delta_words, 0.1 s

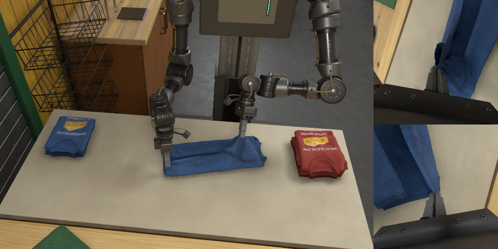R -83 1146 974, 4 96 -29, 13 -29 -95, 3. L 217 1064 1054, -10 84 -53, -17 51 84, 3. Base. Camera 1205, 0 69 72, 100 0 0

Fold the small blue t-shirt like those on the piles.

R left 2 down 2 away 10 tipnear 4 tipright 1 open 2 L left 3 down 8 away 25 tipnear 2 cw 1 open 3 B500500500
